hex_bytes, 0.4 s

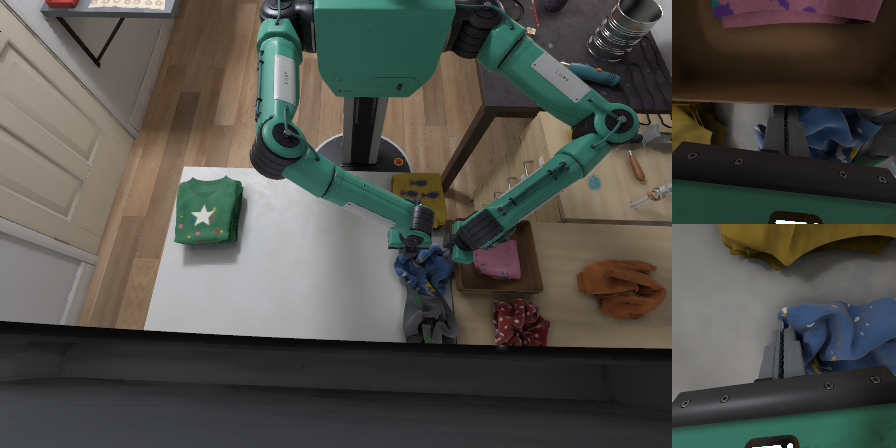R 191 938 291, 0 100 0, 100 0 -2, 2. L 323 936 278, -9 100 0, -17 -1 -99, 2. Base. Camera 970, -1 93 37, 100 1 0

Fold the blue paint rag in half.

76B79859578B82EB0DFFF7AE88E59081378E7ABFE3800800800
